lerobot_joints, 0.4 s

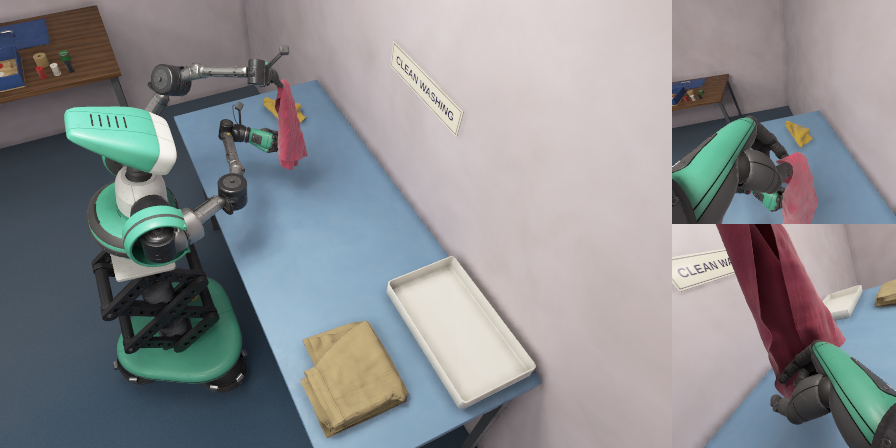R joints 93 -22 -91 61 10 -107 165, 598 175 1024, 89 19 -41, 26 -95 14, 9, tips 15 30 125, 15 63 126, 7 44 74, -10 40 66, -21 39 60. L joints 153 3 -114 56 91 -115 134, 570 109 1307, 53 9 -84, 8 -100 -5, 0, tips 16 -43 122, 17 -53 123, 7 -45 63, -10 -43 56, -22 -42 51. Torso joints 206. Base. Camera 124 -1248 2320, 28 57 -77, 91 -42 2
{"right_j1.pos": 93.3, "right_j2.pos": -21.6, "right_j3.pos": -91.4, "right_j4.pos": 60.7, "right_j5.pos": 9.5, "right_j6.pos": -107.2, "right_j7.pos": 165.3, "right_grip.pos": 9, "right_thumb_x.pos": 15.0, "right_thumb_y.pos": 29.9, "right_thumb_z.pos": 124.5, "right_index_x.pos": 15.1, "right_index_y.pos": 63.4, "right_index_z.pos": 125.5, "right_middle_x.pos": 6.5, "right_middle_y.pos": 43.8, "right_middle_z.pos": 74.1, "right_ring_x.pos": -9.8, "right_ring_y.pos": 40.4, "right_ring_z.pos": 66.0, "right_little_x.pos": -21.4, "right_little_y.pos": 38.6, "right_little_z.pos": 60.0, "left_j1.pos": 152.7, "left_j2.pos": 2.8, "left_j3.pos": -114.5, "left_j4.pos": 55.9, "left_j5.pos": 91.2, "left_j6.pos": -114.9, "left_j7.pos": 134.4, "left_grip.pos": 0, "left_thumb_x.pos": 16.2, "left_thumb_y.pos": -43.3, "left_thumb_z.pos": 122.1, "left_index_x.pos": 16.8, "left_index_y.pos": -52.7, "left_index_z.pos": 123.3, "left_middle_x.pos": 6.5, "left_middle_y.pos": -44.9, "left_middle_z.pos": 62.8, "left_ring_x.pos": -10.3, "left_ring_y.pos": -43.2, "left_ring_z.pos": 56.0, "left_little_x.pos": -22.0, "left_little_y.pos": -42.0, "left_little_z.pos": 50.9, "t1.pos": 206.0, "forward.pos": 0.0, "left.pos": 0.0, "turn_left.pos": 0.0}

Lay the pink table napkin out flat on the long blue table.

{"right_j1.pos": 85.6, "right_j2.pos": -21.3, "right_j3.pos": -88.4, "right_j4.pos": 61.7, "right_j5.pos": -6.2, "right_j6.pos": -107.6, "right_j7.pos": 170.8, "right_grip.pos": 15, "right_thumb_x.pos": 14.9, "right_thumb_y.pos": 25.3, "right_thumb_z.pos": 124.5, "right_index_x.pos": 15.1, "right_index_y.pos": 67.9, "right_index_z.pos": 125.5, "right_middle_x.pos": 6.5, "right_middle_y.pos": 43.7, "right_middle_z.pos": 74.0, "right_ring_x.pos": -9.9, "right_ring_y.pos": 40.4, "right_ring_z.pos": 66.3, "right_little_x.pos": -21.2, "right_little_y.pos": 38.6, "right_little_z.pos": 60.0, "left_j1.pos": 152.5, "left_j2.pos": 2.1, "left_j3.pos": -114.7, "left_j4.pos": 54.1, "left_j5.pos": 90.9, "left_j6.pos": -114.7, "left_j7.pos": 133.3, "left_grip.pos": 0, "left_thumb_x.pos": 19.0, "left_thumb_y.pos": -69.9, "left_thumb_z.pos": 108.0, "left_index_x.pos": 22.4, "left_index_y.pos": -26.8, "left_index_z.pos": 108.2, "left_middle_x.pos": 6.5, "left_middle_y.pos": -44.9, "left_middle_z.pos": 62.7, "left_ring_x.pos": -10.7, "left_ring_y.pos": -42.6, "left_ring_z.pos": 55.7, "left_little_x.pos": -21.6, "left_little_y.pos": -41.9, "left_little_z.pos": 50.9, "t1.pos": 204.8, "forward.pos": 0.0, "left.pos": 0.0, "turn_left.pos": 0.0}
